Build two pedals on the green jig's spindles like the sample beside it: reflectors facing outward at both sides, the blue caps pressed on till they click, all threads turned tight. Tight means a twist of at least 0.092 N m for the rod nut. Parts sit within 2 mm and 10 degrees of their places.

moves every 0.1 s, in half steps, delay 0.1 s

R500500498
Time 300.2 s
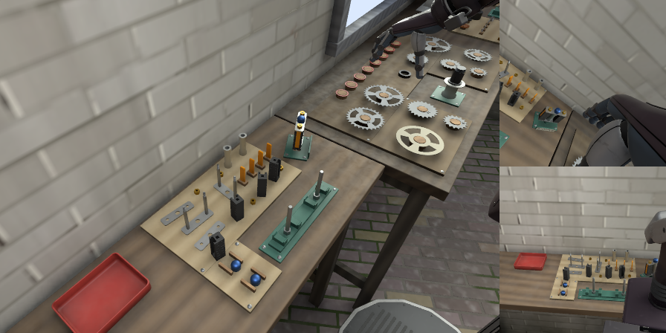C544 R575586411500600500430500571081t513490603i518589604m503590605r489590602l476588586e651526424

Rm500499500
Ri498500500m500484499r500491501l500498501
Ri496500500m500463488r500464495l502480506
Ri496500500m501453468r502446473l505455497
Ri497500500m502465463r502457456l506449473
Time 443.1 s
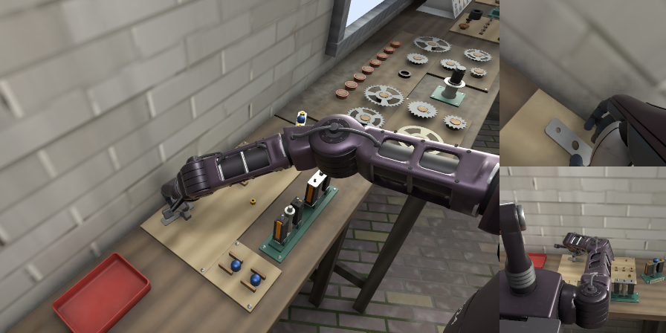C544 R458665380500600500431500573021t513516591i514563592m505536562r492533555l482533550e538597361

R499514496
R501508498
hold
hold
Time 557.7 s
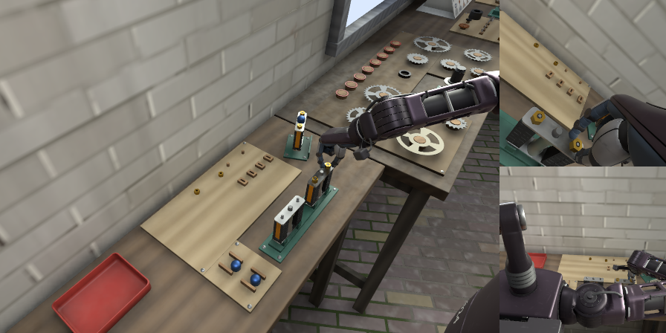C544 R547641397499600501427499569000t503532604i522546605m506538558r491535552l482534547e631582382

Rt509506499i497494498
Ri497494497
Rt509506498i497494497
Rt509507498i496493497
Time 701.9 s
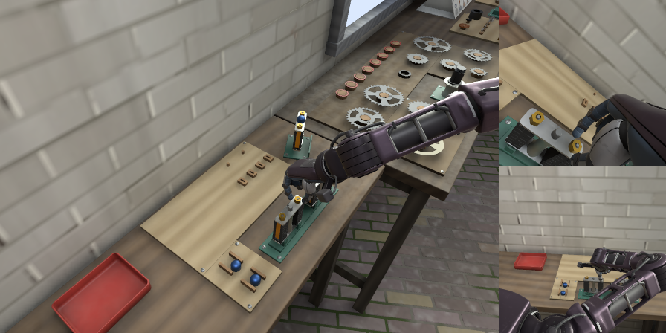C544 R526642371500600500428500569008t507525604i518553605m506537559r492534553l482534548e606571359

R500492498t504491500i496509500
R500470498t502480500i498520500r500500501l501499502
R501454498500498500500t501470500i499530500
R501466496t500473499i499527498
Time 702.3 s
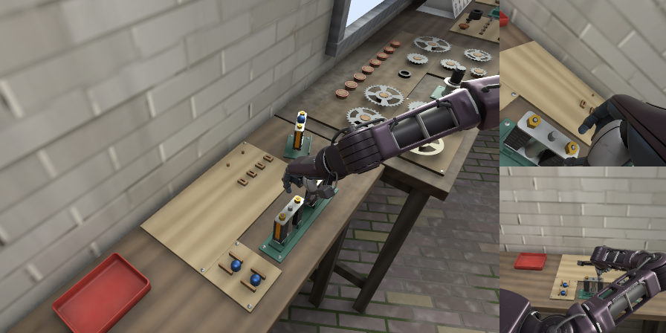C544 R526637371500600500428500569036t513506605i513574606m505537562r492534555l482533550e607569358

R499486496
hold
hold
hold
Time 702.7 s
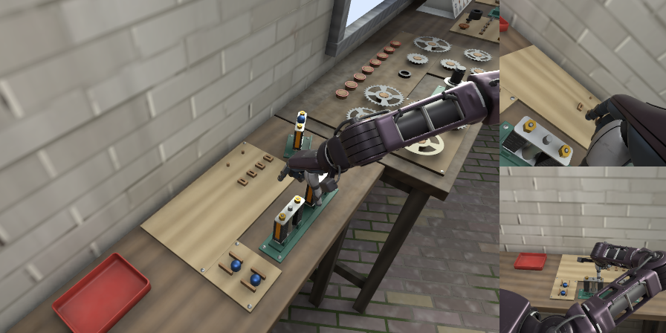C544 R526635371500600500427500569060t513490603i513589604m505537562r492534555l482533550e608568358

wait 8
R499494494502496500500t500503501i500498501
R496490491502494500500t500509499i500490499
R493488487502492501500t500514495i500489497
R493488487500490502500t500513489i500488491
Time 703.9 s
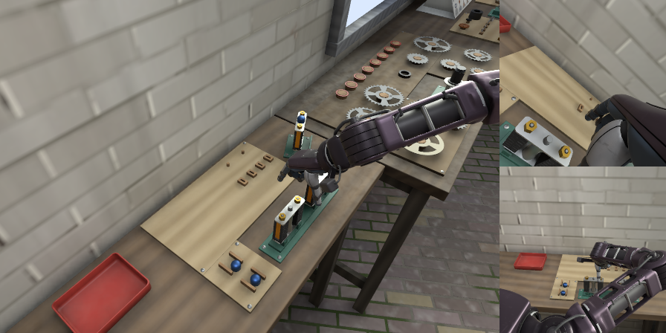C544 R526634370500600500426500567051t512496604i512582605m505537562r492534555l482533550e607568358

R493488489500490502500t500511488i500489488
R493488489500490502500t501511491i501489491
R490494486502486501500t501511495i501490495
R489498482502484501500t501509498i501491499
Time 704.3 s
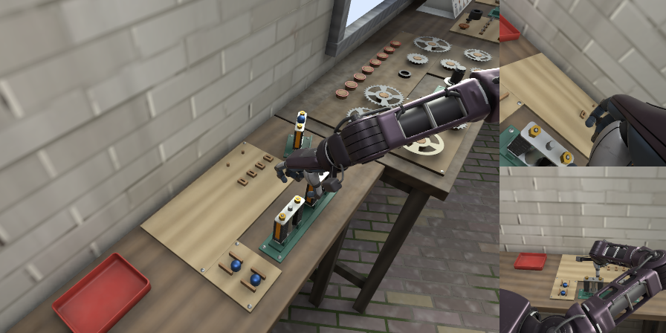C544 R524632369498600501421498561027t513512591i513567592m505537562r492534555l482533550e608567358

R487504481502482501500t501507500i501496500
R486508479500480502500t500502500i500498499m500500499r500500499l500500499
R484510479500478502500t500499500i501495500m500500501r499500500l500499500e492500500
R486510479500478502500t500499500i500499500
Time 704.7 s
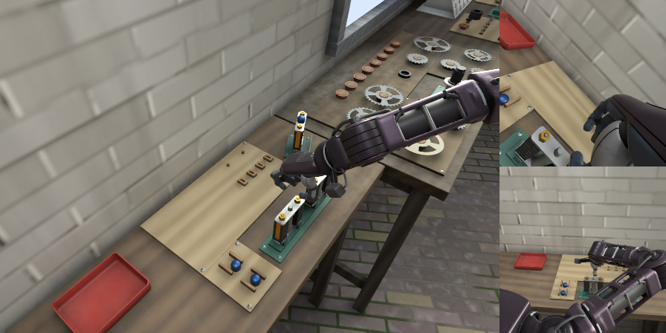C544 R522633366497600502414497552017t514519591i514561592m505537562r492534555l482533550e607568358

R487510481502482501500t500500499i501496499m500500499r500500499l500500499
R489512482500484502500t500504500i500497500m501500500r500500501l500501500
R490512486500488502500t500505500
R493514489500490502500t500502500i500499500r500500501
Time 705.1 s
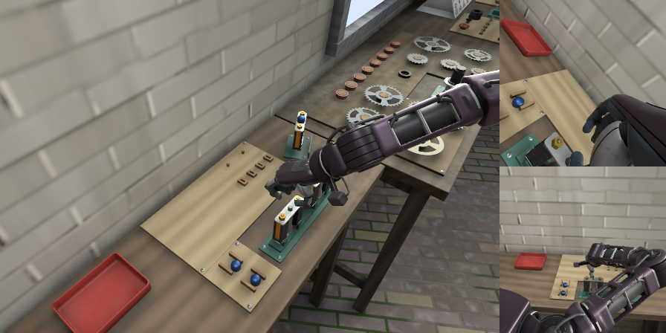C544 R519636362496600502408495539014t514520590i515556591m505537562r492534555l482533550e605569358

R496516491500492502500t501502500
R496518491500494502500t500500499i500498499m499500500
R496518491500494502500t500501500i500500501
R496516493502494500500t500501500i500498500r500500499
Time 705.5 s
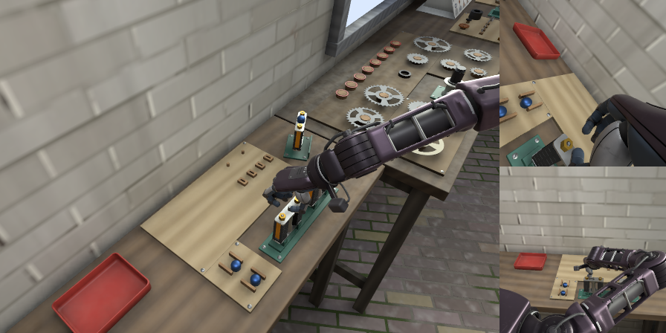C544 R518639361495600502406494534011t514523590i515555591m506537562r492534556l482533550e604571359

R497510495500496500500i500501501r500499500
R497504497500498500500r500499500
R499498496i500501500r500500501
Rr500501500
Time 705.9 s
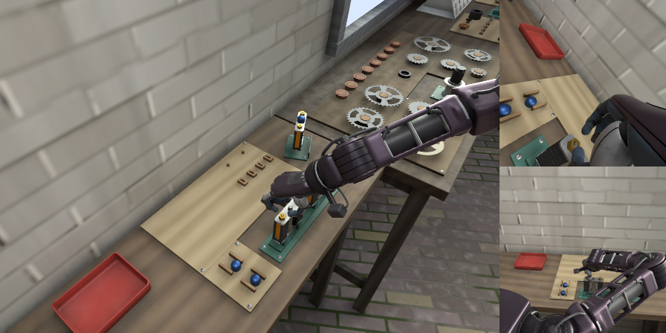C544 R517641360494600502405494531010t514524590i515555592m505537562r492533556l482533550e604572359

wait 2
R500510498500504500500l500499500
R498522499500508500500
R498520499t500503499i500497499m500500499r500500499l500500499
R500512498t500501500i499500500m501500500r500499500l501500500
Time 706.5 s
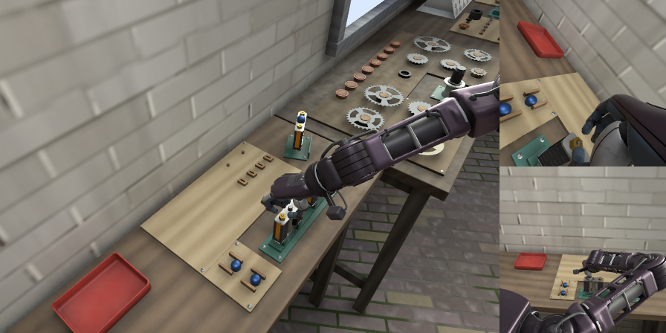C544 R517643360494600502406494534010t514524590i515555591m505537562r492534556l482533550e603574359

R501504498t500502499i500498499r500500499
R501504498t501504499i501496499m500500497r500500498l500500498
Rl500500498
Rt500498501i500501501m499500501r500500501l500500501
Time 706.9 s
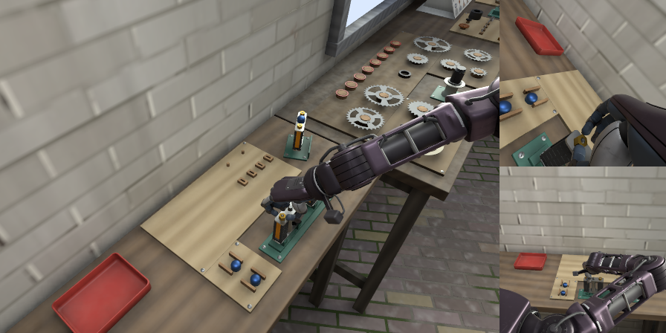C544 R517645360494600502406494535006t515526589i515553591m506537561r492534555l482533549e603575359

Rm500500503
Rm500500502
Rm500500501
Rt500504500i500495500
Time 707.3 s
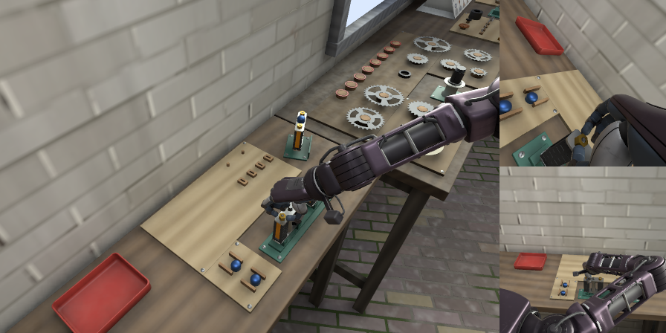C544 R517645360494600502406494535008t515525590i515554592m505537562r492534555l482533550e603575359

hold
Ri500495500
Rt500498500i500499500
Rt500504497i501494496m500500499r500500499l500500499
Rt502512493i503488492m500500497r500500497l500500498
Rt502517490i503484489l501500498
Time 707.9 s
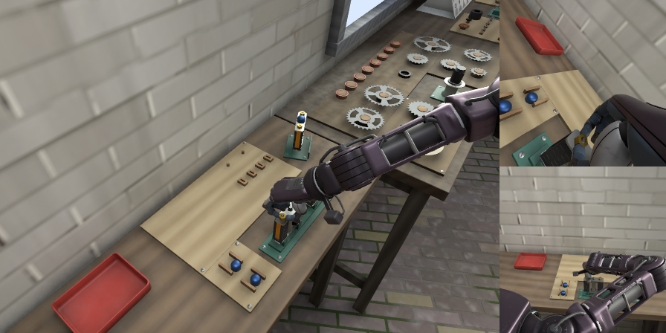C544 R517645360495600502406494535004t515527590i515550592m505536562r492534555l482533550e603575359

Rt502516491i503485490m500500497l501500498
Rt502517491i503484490m500500497r500500498l501500498
Rr500500498
R499498496500508500500m500500497r500500498l500500498
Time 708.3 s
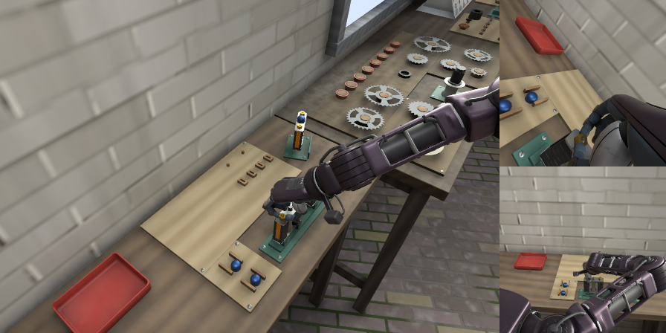C544 R518645360495600502406494535002t515528590i516549591m505536558r492534552l483533548e603575359

R499498496500524500500t502517490r500500498l500500498
R499500496500536500500
R500500498502542501500m500500498r500500498l500500498e485510500
R501500498502542500500
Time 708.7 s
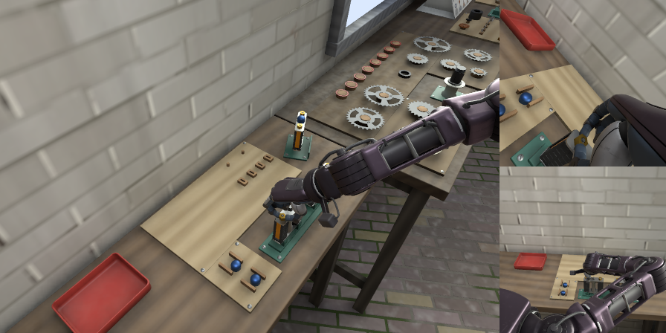C544 R517645360495600503412494547002t514528590i516549591m505536555r492534550l482533545e602577359

R501500498500542500500
R501500496500542500500t504517490m500501499r500501499l500501499
R501500496500542500500
R501498496500542500500e467504494
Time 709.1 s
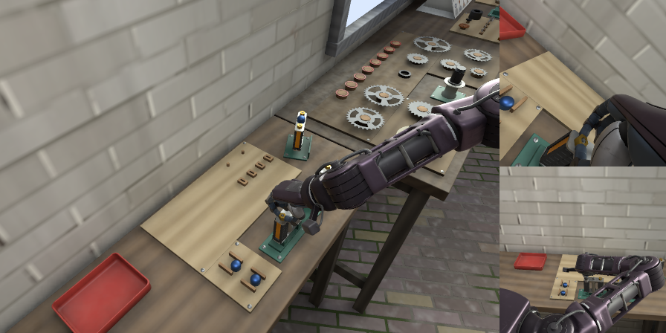C544 R518645360496600505429494570002t513528590i516549592m505537554r492534549l482533544e598579359

R501500496500542500500e465494492
R501500496500542500500r499501499l500501499e458478488
R501500496500542500500e450470484
R501500496500542498500e445464479
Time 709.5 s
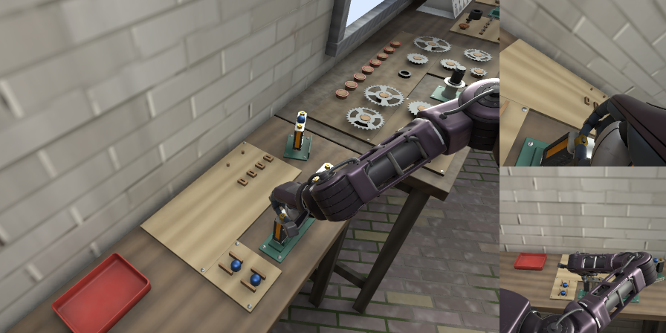C544 R518645360497600505456494589003t513528590i516549592m505537553r492535548l482534543e588576357

R501500496500542498500e446462477
R500498498500500500500e500500500
hold
R501498498
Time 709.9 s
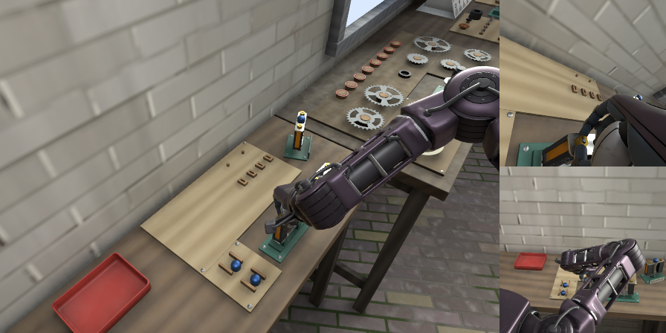C544 R518645360499600506471494596003t513528590i516549592m505537553r491535547l482535543e583572355

hold
Rt505517489r500501500
hold
hold
